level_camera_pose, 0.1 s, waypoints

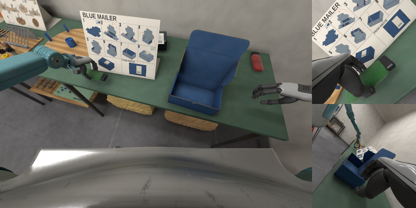R 432 413 234, -32 93 20, -82 -38 43, 33, tips 15 23 124, 21 71 125, 4 71 125. L -365 502 453, -1 100 1, -27 0 -96, 50, tips 16 -13 124, 22 -78 125, 5 -79 126. Base. Head 0 63. Camera 1367, 0 89 45, 100 0 0
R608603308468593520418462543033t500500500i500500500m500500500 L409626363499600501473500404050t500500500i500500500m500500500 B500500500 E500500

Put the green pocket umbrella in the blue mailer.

L409624363499600500473500404036t502475495i499516497m500510498
